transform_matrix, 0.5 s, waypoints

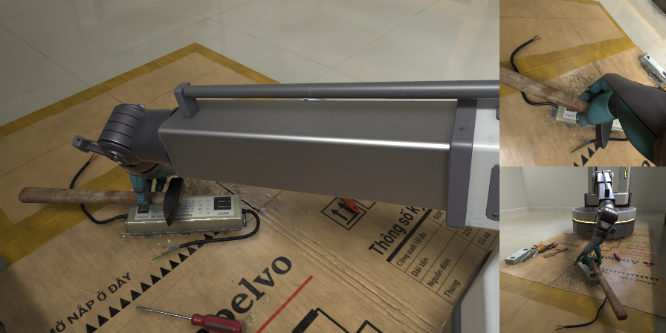R 830 201 84, 2 28 -96, 47 -85 -24, 17, tips 10 39 123, 23 72 124, 2 70 126, -18 141 93, -39 121 81. Camera 325 434 655, 51 -53 -68, -72 -69 0
matrix: 0.881 0.473 0.018 0.830 0.450 -0.848 0.281 0.201 0.148 -0.240 -0.959 0.084; gripper: 0.017; thumb: 0.010 0.039 0.123; index: 0.023 0.072 0.124; middle: 0.002 0.070 0.126; ring: -0.018 0.141 0.093; little: -0.039 0.121 0.081

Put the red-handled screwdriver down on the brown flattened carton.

matrix: 0.794 0.607 -0.024 0.835 0.585 -0.753 0.301 0.227 0.165 -0.253 -0.953 0.085; gripper: 0.002; thumb: 0.016 0.072 0.106; index: 0.021 0.058 0.122; middle: 0.004 0.055 0.122
